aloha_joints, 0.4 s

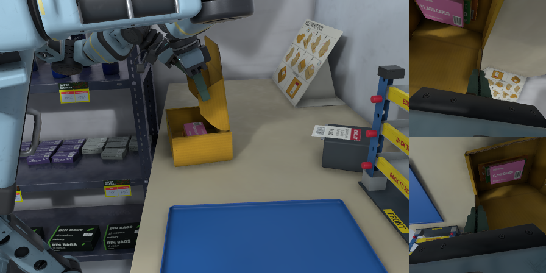R joints 113 14 -101 103 74 -84 104, 477 -20 187, 30 -8 -95, 24 97 0, 3. L joints 58 44 -44 122 31 -76 40, 537 190 188, 69 -19 -70, 28 96 1, 2. Torso joints 460. Base. Camera 106 -812 454, 39 83 -40, 90 -44 -5
[1.007, 0.759, -0.770, 2.138, 0.542, -1.328, 0.699, 0.02, 1.978, 0.247, -1.756, 1.790, 1.284, -1.468, 1.819, 0.02, 0.460, 0.000, 0.000, 0.000]

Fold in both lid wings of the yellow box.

[0.827, 0.762, -0.780, 2.238, 0.170, -1.245, 0.922, 0.00, 1.986, 0.154, -1.846, 1.872, 1.111, -1.542, 2.154, 0.00, 0.460, 0.000, 0.000, 0.000]
